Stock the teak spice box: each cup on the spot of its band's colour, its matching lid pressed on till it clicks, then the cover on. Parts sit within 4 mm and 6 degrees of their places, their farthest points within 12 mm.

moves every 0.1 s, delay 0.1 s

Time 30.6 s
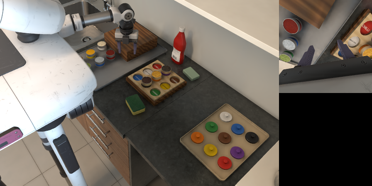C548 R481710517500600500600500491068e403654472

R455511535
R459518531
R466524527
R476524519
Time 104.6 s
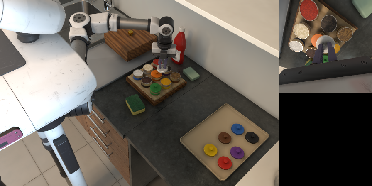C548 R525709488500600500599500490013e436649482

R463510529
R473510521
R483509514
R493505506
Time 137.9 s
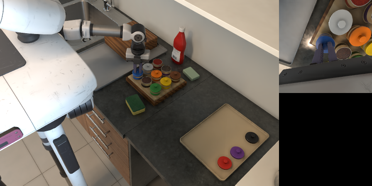C548 R500719486500600500599500490014e411653476

hold
hold
hold
hold
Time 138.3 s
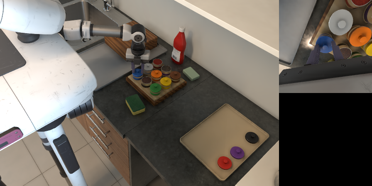C548 R500719486500600500599500490034e411653476

R500495500
R501488499
R502478498
R505472495
R512473488
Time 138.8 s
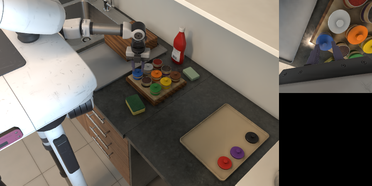C548 R500713486500600500599500490034e412649475

R521480479
R530491469
R536499463
R539504460
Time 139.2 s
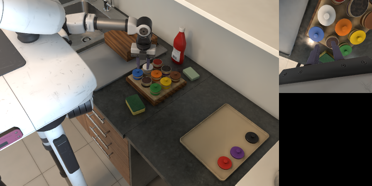C548 R510706476500600500599500490034e423645478

R540505460
R540505459
R540505459
R540506460
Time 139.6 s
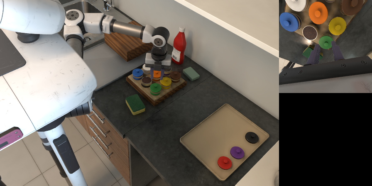C548 R527708460500600500599500490034e443644481

R540507460
R540507459
R540506459
R539507460
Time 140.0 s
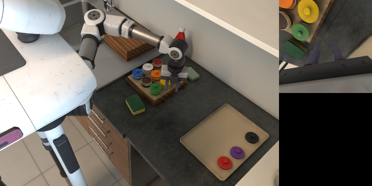C548 R543711444500600500599500490034e465644480

R539508460
R539508460
R540508460
R540508460
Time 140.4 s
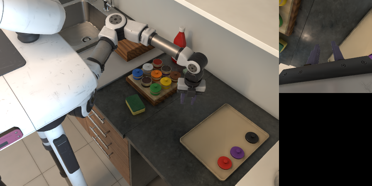C548 R560714428499600500599501490034e486646473

R539509460
R539509460
R539510460
R539511459
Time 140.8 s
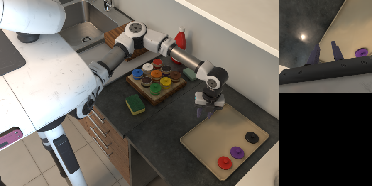C548 R576718411499600500600501490034e506650461

R539511460
R539511460
R539511461
R537511463
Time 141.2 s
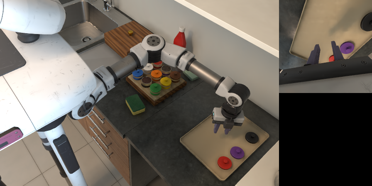C548 R593722395499600500599501490034e521654444

R532511467
R524508476
R515506485
R508503494
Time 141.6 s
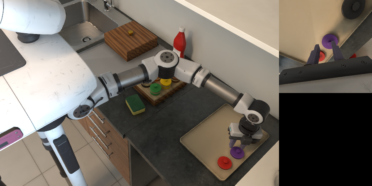C548 R605726383499600500599501490034e530659430

hold
hold
hold
R500503501
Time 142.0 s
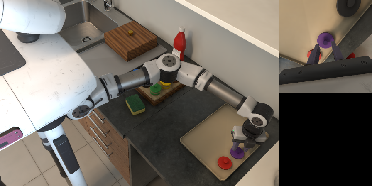C548 R606727382500600500599500490034e530659429

R501507501
R501511501
R501513500
R500511500
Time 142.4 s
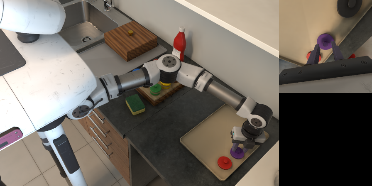C548 R606730383500600500599500490034e530661429

R500507500499500500466
R500503500
R500501500500500500500
hold
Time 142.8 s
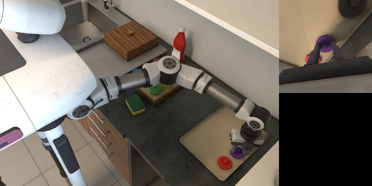C548 R606732383500600499599500490032e530662429

R500500500
hold
hold
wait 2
R499495501
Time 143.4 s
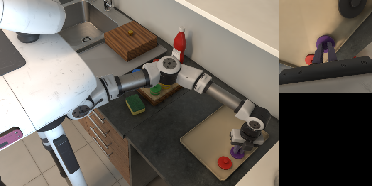C548 R606732383500600500599500490013e530662429

R498490503
R494483511
R489479520
R482480532
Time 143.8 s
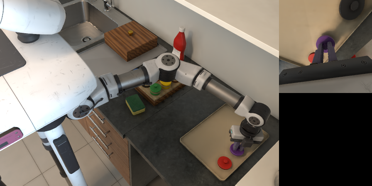C548 R604727387500600500599500490013e528658434

R476483540
R473486546
R472487547
R472488548
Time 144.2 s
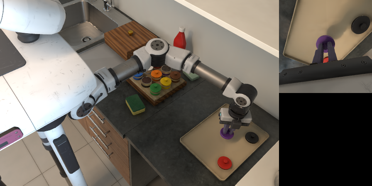C548 R593720404501600500599499490013e516653451

R472488548
R472489548
R471490548
R471491548
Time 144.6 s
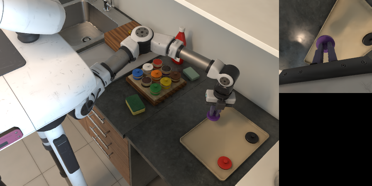C548 R581716424500600500599500490013e501650464

R472490548
R472491548
R472491549
R471492549
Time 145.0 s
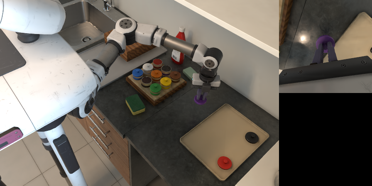C548 R569712443500600500599500490013e485647474

R472492549
R472493548
R472494548
R471496548
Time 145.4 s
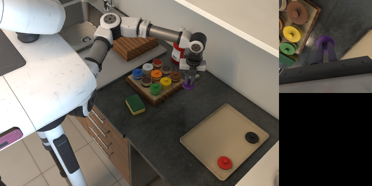C548 R557709463500600500599500490013e469646479

R471498549
R471501549
R472504548
R474508544
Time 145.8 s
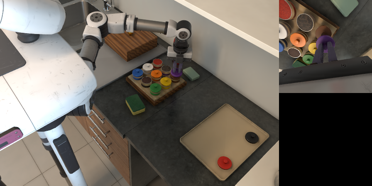C548 R545709482500600500599500490013e455648482

R477510539
R483510528
R490507518
R496504508
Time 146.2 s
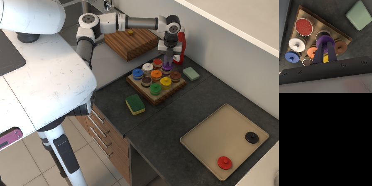C548 R537713495500600500599500490013e448650483

R499502503
hold
hold
R500504500
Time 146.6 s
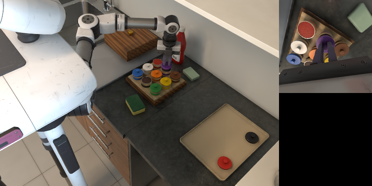C548 R537713495500600500599500490013e448650483

R500508501
R500510501
R500509500
R500508500
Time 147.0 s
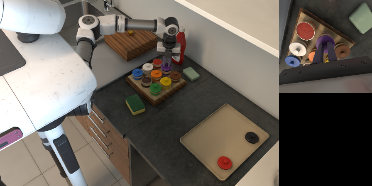C548 R537717496500600500599500490013e448652483

R500507500
R500508500
R500511500500500500500
R500513500
